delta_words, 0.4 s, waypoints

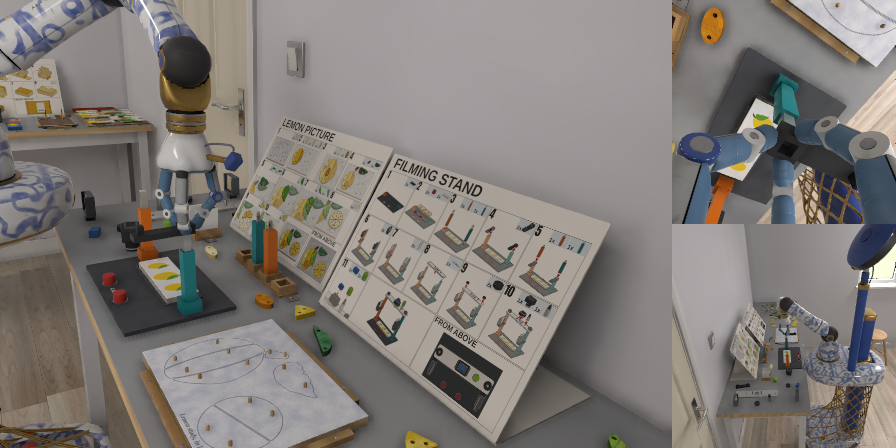R -229 309 856, -3 100 -2, -83 -4 -56, 19, tips 0 -14 145, 17 9 146, -17 9 146. Base. Camera 476, 1 33 94, 100 -4 0

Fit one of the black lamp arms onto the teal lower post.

R left 1 down 10 close 15t500512494i474491485m526490485 B500500500
